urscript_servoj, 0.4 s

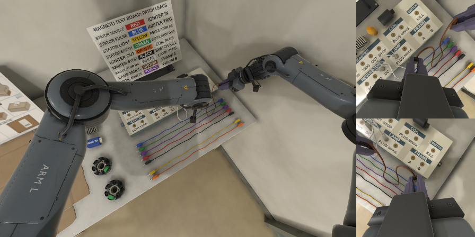R joints 85 43 -101 70 -48 19 48, 653 -251 129, 26 46 -85, 94 -31 11, 11. L joints 96 -7 -117 74 -53 -16 147, 584 -116 129, 50 -14 -85, -42 -90 -10, 11. Torso joints 427. Base. Head -3 66. Camera 219 -3 737, 40 -2 -92, -5 -100 0
servoj([1.4922, 0.7543, -1.7583, 1.2147, -0.8420, 0.3300, 0.8445]) # right
rq_move(225) # right
servoj([1.6831, -0.1303, -2.0437, 1.2988, -0.9213, -0.2762, 2.5605]) # left
rq_move(225) # left
set_torso([0.427])
set_base([0.000, 0.000, 0.0000])
set_head([-0.0516, 1.1586])

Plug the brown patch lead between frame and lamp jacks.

servoj([1.2997, 0.6963, -1.6152, 1.1226, -0.6253, 0.3934, 0.9774]) # right
rq_move(255) # right
servoj([1.5603, -0.0160, -2.0778, 1.3284, -0.6488, -0.5884, 2.5126]) # left
rq_move(255) # left
set_torso([0.426])
set_head([-0.0534, 1.1589])
